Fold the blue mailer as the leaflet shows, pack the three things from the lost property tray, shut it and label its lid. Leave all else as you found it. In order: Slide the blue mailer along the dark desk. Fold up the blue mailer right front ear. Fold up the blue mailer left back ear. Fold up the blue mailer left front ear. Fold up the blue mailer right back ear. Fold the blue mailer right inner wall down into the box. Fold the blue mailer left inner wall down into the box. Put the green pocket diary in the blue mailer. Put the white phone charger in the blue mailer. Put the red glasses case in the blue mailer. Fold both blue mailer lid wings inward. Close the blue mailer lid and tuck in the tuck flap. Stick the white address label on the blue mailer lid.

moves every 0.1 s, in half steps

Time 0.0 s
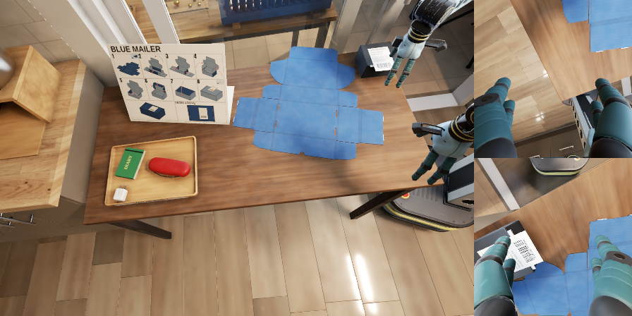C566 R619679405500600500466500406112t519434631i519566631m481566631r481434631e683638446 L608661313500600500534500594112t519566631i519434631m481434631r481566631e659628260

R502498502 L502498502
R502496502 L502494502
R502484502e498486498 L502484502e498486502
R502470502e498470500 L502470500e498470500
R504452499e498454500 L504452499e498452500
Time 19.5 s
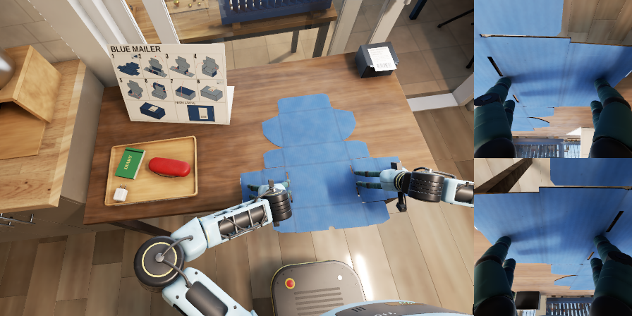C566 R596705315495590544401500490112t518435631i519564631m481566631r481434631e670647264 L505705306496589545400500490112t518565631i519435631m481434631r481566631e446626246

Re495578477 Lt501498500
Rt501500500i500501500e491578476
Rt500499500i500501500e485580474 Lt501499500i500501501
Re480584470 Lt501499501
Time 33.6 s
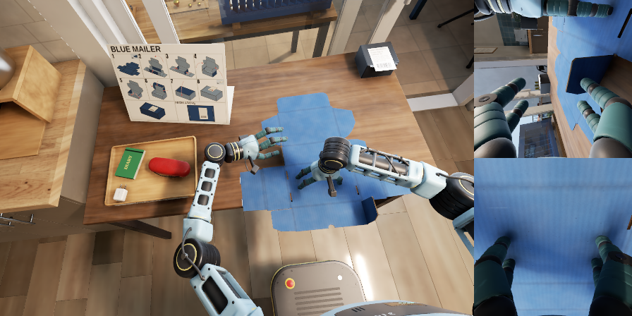C566 R547707314500600500400500491112t519434631i519566631m481567631r481434631e618658284 L513686341592525531477597492074t519545631i519455631m481455631r481545631e456664249

Ri500497502
Rm500495502 L501502503
hold
L502500501
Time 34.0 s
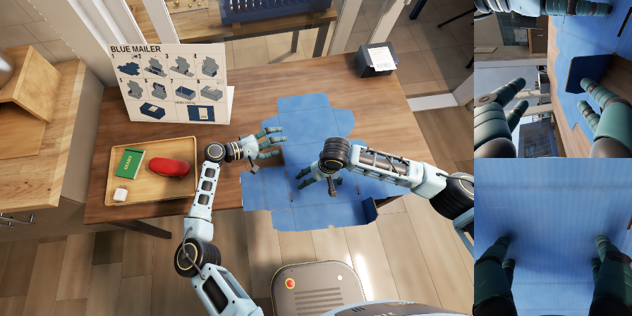C566 R547707314500600500400500491112t519434631i519566631m481566631r481434631e618658284 L513686342592525531477597492074t519545631i519455631m481455631r481545631e456664249

hold
Ri500497501
L502506513516498497500
L502514539548496495500
L506518559566494492500
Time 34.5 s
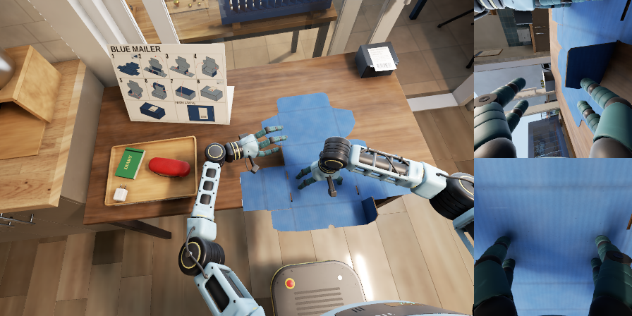C566 R547707314500600500400500491112t519434631i519566631m481566631r481434631e618658284 L513687345592518535478597507074t519545631i519455631m481455631r481545631e458666250

Rm500495501 L511520561563494494500
Rr500504502 L527514547544496496500
L544510525524498498500
Rt500504502 L551502506
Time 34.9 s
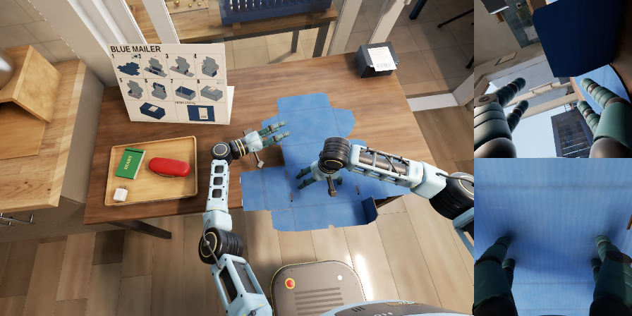C566 R547707314500600500400500491112t519434631i519566631m481566631r481434631e617658284 L517689353592506539481593530074t519545631i519455631m481455631r481545631e469670256

L540496492
L525488481
L513478473
Ri500497500m500496502 L509470467
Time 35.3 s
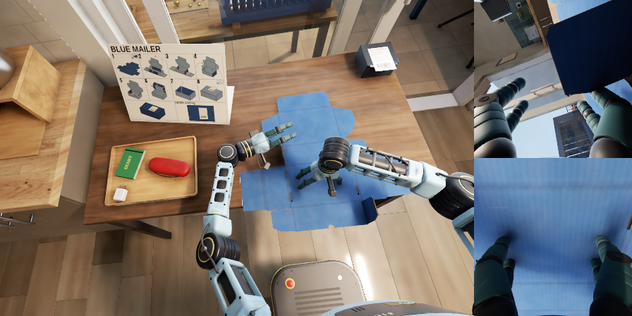C566 R547707314500600500400500491112t519434631i519566631m481566631r481434631e617658284 L522687350592506540481593531075t518546631i519455631m481455631r481545631e467672253

L506462462502500501500
L506460451508500501500
L508460439518502502500
Ri500497501m500495502 L509464429528502503500
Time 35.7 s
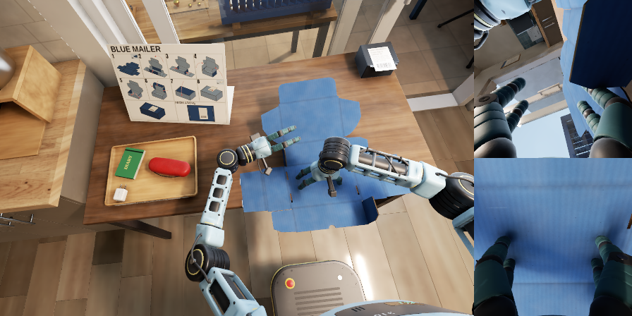C566 R547707314500600500400500491112t519434631i519566630m481566631r481434631e617658284 L522680342592504540480590538075t518546631i519455631m481455631r481545631e460673246

Rt499505501r500505501 L510474421537504504500
L509484417540504505500
L510492415541504503500
Ri500497502 L509504410541502503500
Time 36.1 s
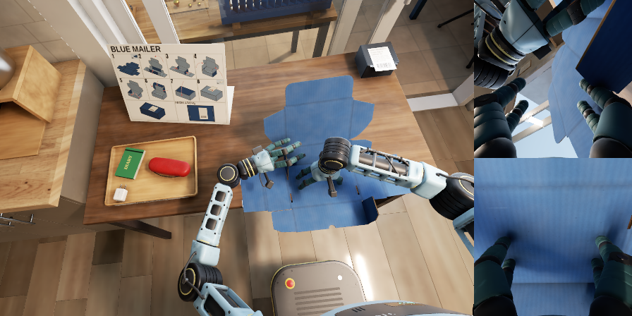C566 R547707314500600500400500491112t518434631i519566630m481567631r481434631e617658284 L524676329592497539477577559073t518544631i519455631m481455631r481545631e455677235

L510516406543502504500e498540417
Rt500504502i500497502 L508520418537502504500t501502499e503536429
Rm500494503r500504502 L504516449522502503500t501503499
L501506492503502499500t502504499
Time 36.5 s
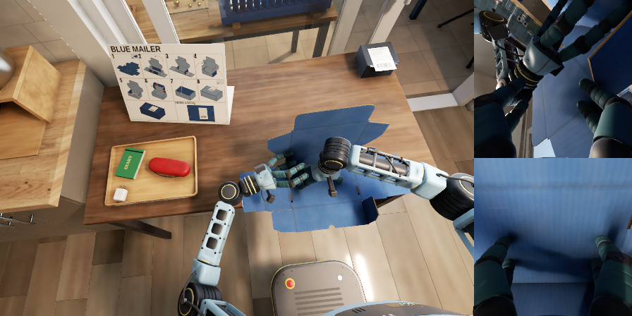C566 R547707314500600500400500491112t518434631i519566631m481567631r481434631e617658284 L525678317592492537476564573073t518544631i519455631m481455631r481545631e454683223

L497494535482500496500
L496488562468500496500t501504500
L494492576461498496500
Rm500494502 L495498578460498495500t500505500
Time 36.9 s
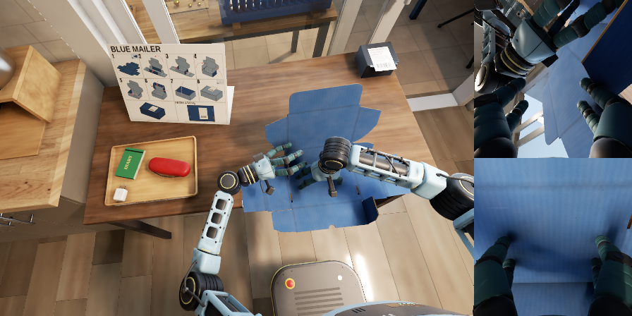C566 R547707314500600500400500491112t518434631i519566631m481566632r481434631e617658284 L524676326592496538478575562073t519545631i519455631m481455631r481545631e455681230

L492504580461498496500
L493504578464498494500e522474566
Rt500505502 L494504574468498496500e523472565
L487502563475498498500
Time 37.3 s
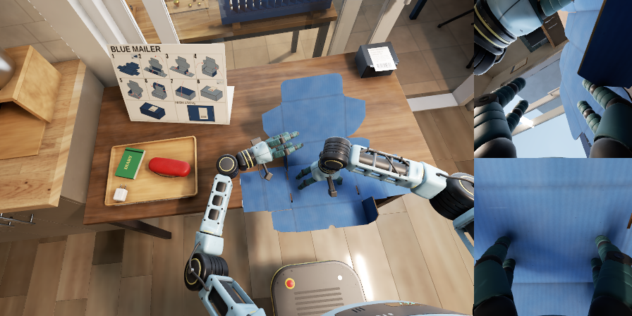C566 R547707314500600500400500491112t518434631i519566631m481566631r481434631e618658284 L523676339592501539480587546077t519548631i519455631m481455631r481545631e459677241

L472500545484498499500t500499500
Rm500494501 L451498526t499498500
L436498508t499497500
L441498499
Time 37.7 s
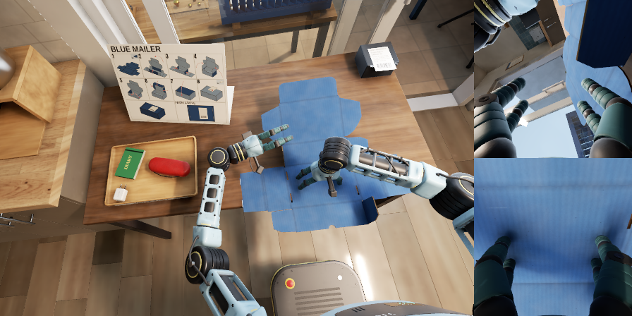C566 R547707314500600500400500491112t519434631i519566631m481566631r481434631e617658284 L514676343592502539480589541075t518546631i519455631m481455631r481545631e460674246

L463500498
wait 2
Rm500495502
hold
Rm500495503 L501500492498500499500
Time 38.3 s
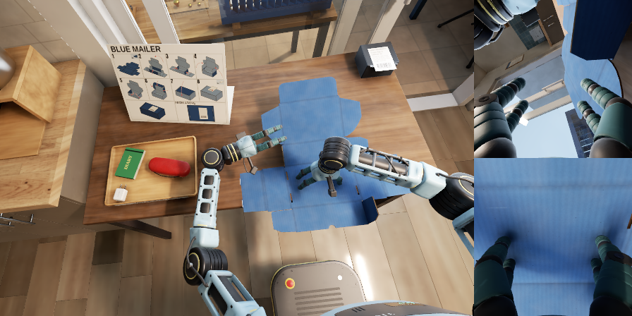C566 R547707314500600500400500491112t519434631i519566631m481566631r481434631e617658284 L511676343592503539480589541075t518546631i519455631m481455631r481545631e459673245

L489508458491502501500
L475518416485506501500e446496429
Rt500504502 L464526374478510501500
Rr500504502 L458532349472512501500e427486377
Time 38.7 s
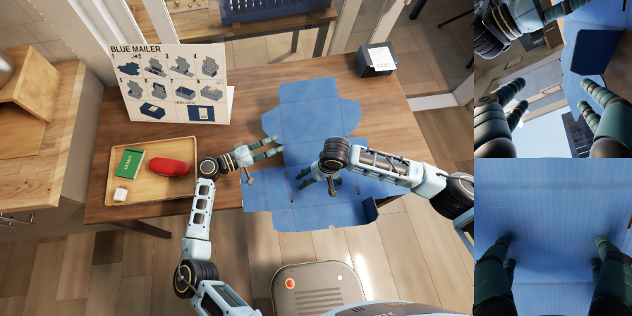C566 R547707314500600500400500491112t519434631i519566631m481566631r481434631e617658284 L508679332593506538480592535074t518545631i519455631m481455631r481545631e451673235

L460536337470514501500e438480372
L463538334466516501500e453480370
Ri500497501 L474540325460520501500e469482372
Rm500495501 L486544322455522502500e480478377
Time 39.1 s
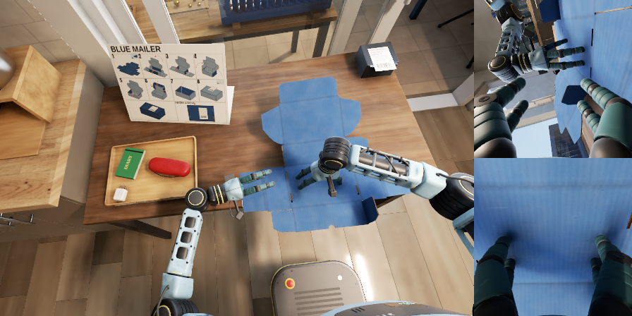C566 R547707314500600500400500491112t519434632i519566631m481566632r481434631e617658284 L501685304595513529481597518074t518545631i519455631m481455631r481545631e442669212

Rt500505501 L499548339457522502500e493484396
L508554370464518501500e502492418
L513568418477512501500
L516578459
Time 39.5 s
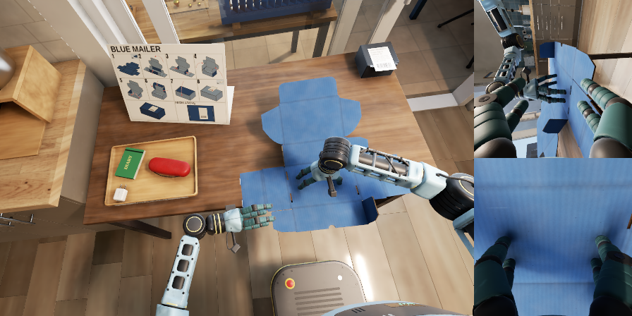C566 R547707314500600500400500491112t519434631i519566631m481566631r481434631e617658284 L501694280597519517481598498074t518545631i519455631m481455631r481545631e441667197

L527564488
Rr500504501 L540538501
L549510506499502502500
Rt500504501 L549490504499504504500
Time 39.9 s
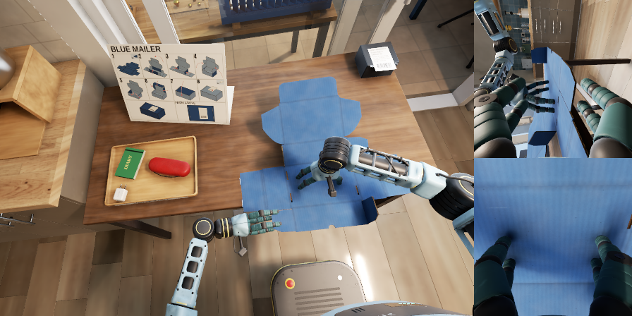C566 R547707314500600500400500491112t519435631i519566631m481566631r481434631e617658284 L507702279597519515482598497074t518545631i519455631m481455631r481545631e445673197

L540460505499508508500
Rt500503501r500504501 L532434504498512512500e477468526
Rm500495502 L531422508499516515500e477466539
L539426509499518515500e484478547
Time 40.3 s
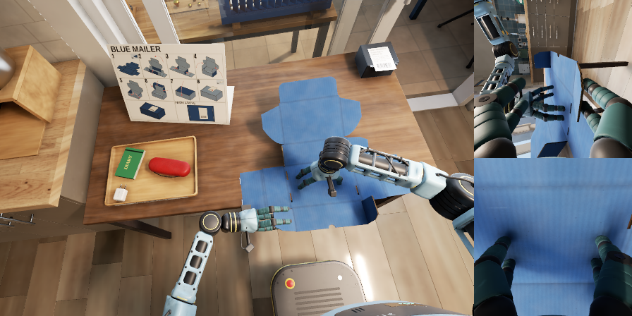C566 R547707314500600500400500491112t519434631i519566631m481566631r481434631e617658284 L513694280596525509475597497075t518546631i519455631m481455631r481547631e442669202

L551442506500520513500e498496556
Rr500504502 L560458503500522513500
L570474500500520513500r500497501
Rt500503502 L575488498501516511500
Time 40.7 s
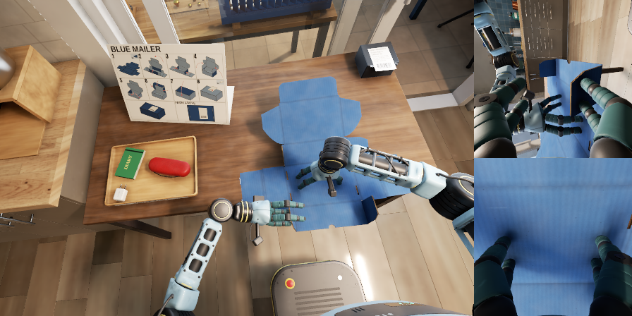C566 R547707314500600500400500491112t519434631i519566631m481566631r481434631e617658284 L522686280595533497468595501075t518546631i519455631m481455631r481548631e442670211

L575502498501512511500r500496501
L575516498501508509500
L570530500501506509500r500496500
L563540502501506509500
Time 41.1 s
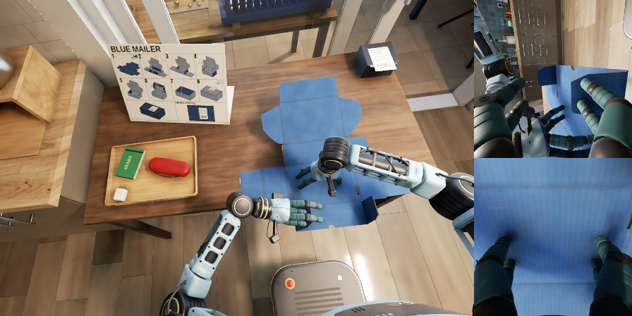C566 R547707314500600500400500491112t519434631i519566631m481566631r481434631e617658284 L534688280592538491462592503075t518546631i519455631m481455631r481545631e447675219

Rm500496502 L549544504502506507500r500498500
L536542506500504506500
L520528504501502504500r500501500
Rm500496502 L503506503
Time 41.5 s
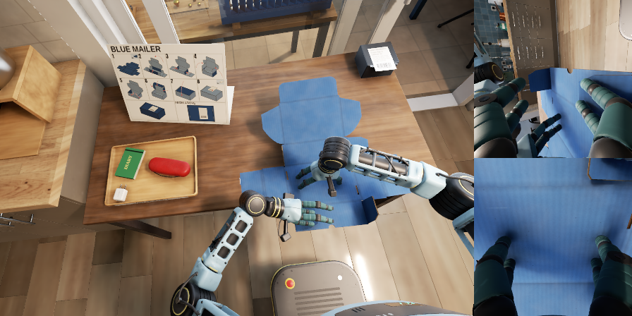C566 R547707314500600500400500491112t519434631i519566631m481566631r481434631e617658284 L541695281590541489459591505074t518545631i519455631m481455631r481543631e451679223

L479474499501498498500r500502500
L459448497500494494500r500502500
L441448495499492489500r500503500
Rt501502501 L430460495498490487500e462460456
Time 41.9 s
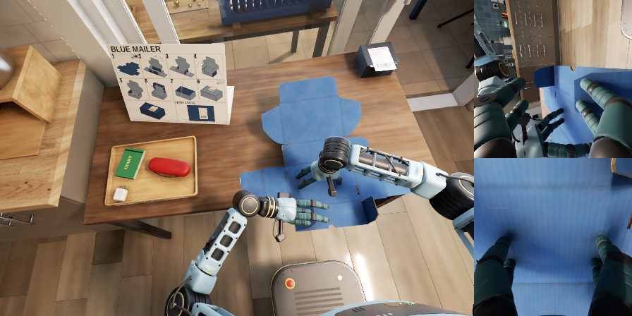C566 R547707314500600500400500491112t519434632i519566631m481566631r481434631e617658284 L535689280592539491461592504074t518545631i519455631m481455631r481544631e448676219

L423478497498490487500
L427488499499490489500
L448496497
Rt500503500
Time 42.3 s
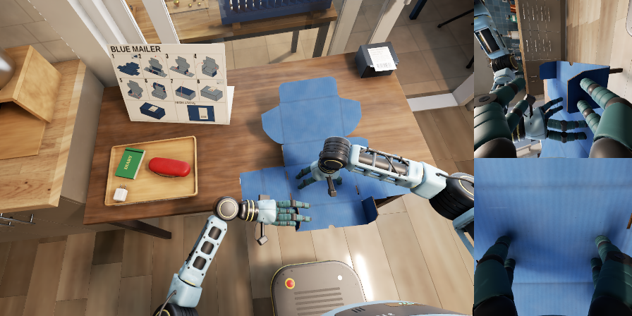C566 R547707314500600500400500491112t519434632i519566631m481566632r481434631e617658284 L523686280594533496467594501074t518545631i519455631m481455631r481546631e442670212

hold
L500500500
hold
Rt500502501m500496501
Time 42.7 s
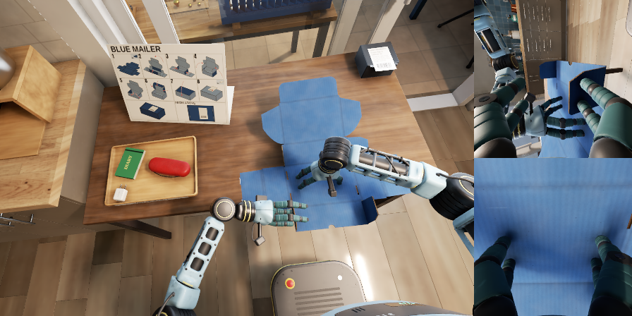C566 R547707314500600500400500491112t519434631i519566631m481566631r481434631e618658284 L522686280594533496467594501074t518545631i519455631m481455631r481546631e442669211

L497504489499498496500
L492514468499498489500
L488520447499498483500
L486524434500498481500
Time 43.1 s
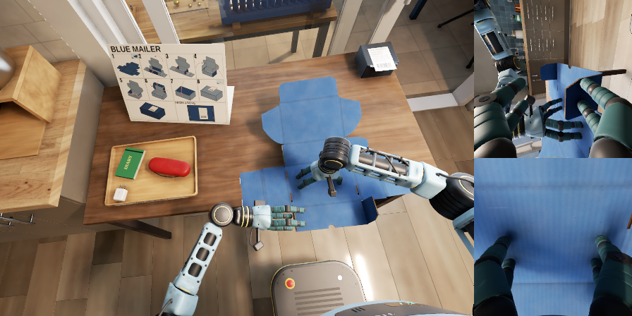C566 R547707314500600500400500491112t519434631i519566631m481566631r481434631e617658284 L521687276596528497472596501074t518545631i519455631m481455631r481546631e441668206

L496520431499498483500
L510514432499498485500e494476443
L529508444499500489500e498486461
L547504465498500493500e503502484
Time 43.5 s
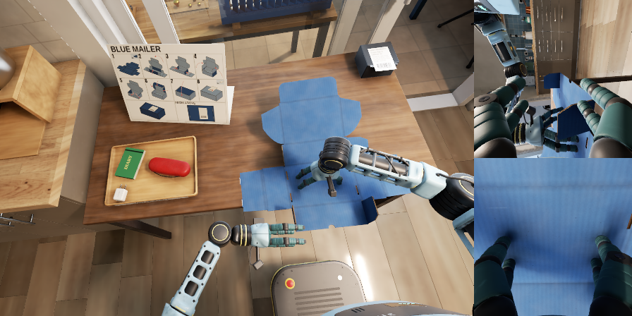C566 R547707314500600500400500491112t519434631i519566631m481566631r481434631e617658284 L522690264598519499481598500074t518545631i519455631m481455631r481546631e440664196

L553500488e509518505
L547498505e511526518
L532494519e509524524
Rt499502502 L518486527
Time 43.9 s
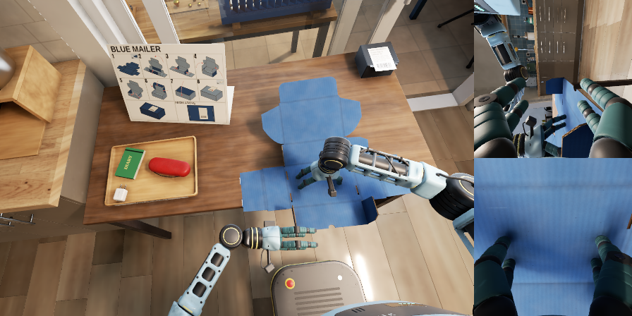C566 R547707314500600500400500491112t519434631i519566631m481566631r481434631e617658284 L529690264598517499483598500074t518545631i519455631m481455631r481546631e442668197

L508476534498498499500
L502464539492496499500
Rt500502501 L497458546485494499500
L496456556481494500500
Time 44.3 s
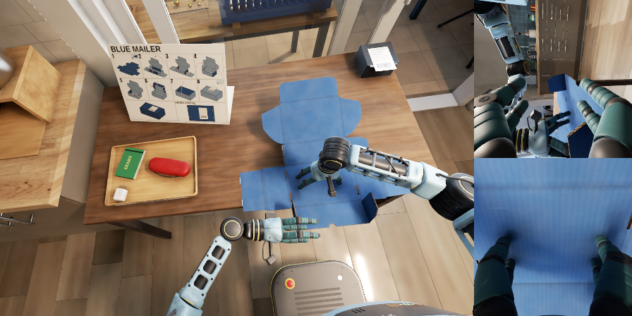C566 R547707314500600500400500491112t518434632i519566631m481566631r481434631e617658284 L530685270599517499483598495074t518545631i519455631m481455631r481545631e442669202

Ri500498501 L495458566477494499500
L495464572475494498500r500501499
Rt500502500 L495472578473494497500
L496480581473494499500
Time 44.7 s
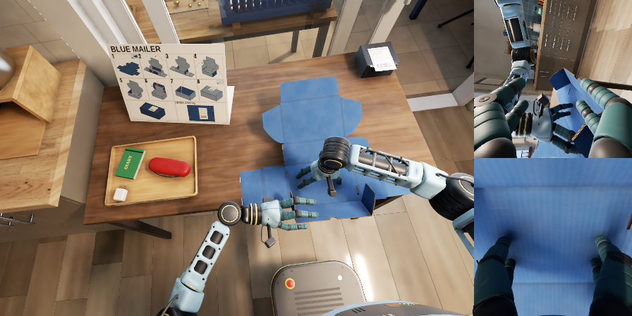C566 R547707314500600500400500492112t518434632i519566631m481566631r481434631e617658284 L529678281599516500484597480074t518545631i519455631m481455631r481542631e444672211

Rm500497501 L495490585471494499500r500504499
L495500591471494499500r500506500e526514572
L496508581473494499500r500507500
L497510560481494500500r500508500
